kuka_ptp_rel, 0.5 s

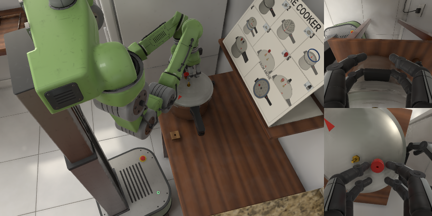R joints -38 11 43 60 116 152 67, 459 101 970, 0 -1 -100, 4 100 -1, 30, tips 18 -24 147, 18 23 146, -18 21 146, -18 -21 146. L joints 9 -12 52 67 138 144 -73, 465 195 902, -6 -25 -97, 98 -21 0, 43, tips 18 30 147, 18 -30 147, -18 -35 147, -18 34 147. Torso joints 780. Base. Camera 25 -636 1911, 20 54 -82, 91 -42 -5

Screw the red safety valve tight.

R: PTP_REL {A1 -2.06, A2 -3.00, A3 8.97, A4 -8.96, A5 5.59, A6 -7.09, A7 -50.75}
R: GRIP(30.7)
R: SET_index({index_x 0.0, index_y 1.0, index_z 0.0})
R: SET_middle({middle_x 0.0, middle_y 0.9, middle_z 0.7})
L: GRIP(43.8)
